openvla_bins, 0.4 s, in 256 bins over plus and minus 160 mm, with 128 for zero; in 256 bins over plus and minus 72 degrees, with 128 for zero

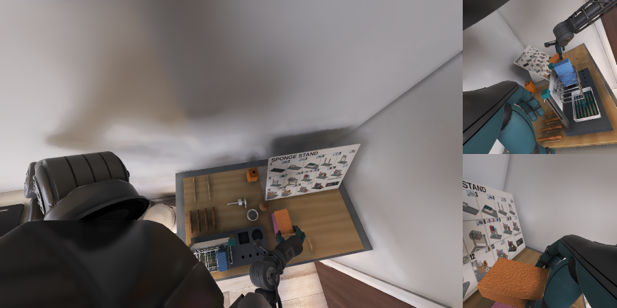R 240 330 658, 23 -4 97, 92 -32 -23, 48, tips 15 15 124, 24 78 125, 6 78 125, -10 41 62. L -300 405 525, 18 28 94, -82 58 -2, 52, tips 15 -13 125, 23 -81 126, 7 -80 125, -10 -40 66. Base. Camera 888, 0 -39 -92

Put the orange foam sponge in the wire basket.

61 115 80 116 154 111 88 128 128 128 128 128 128 128 128 128 128 128 128 128 128 128 128 128 128 139 128 128 128 128 128 128 128 128 128 128 128 128 128 128 128
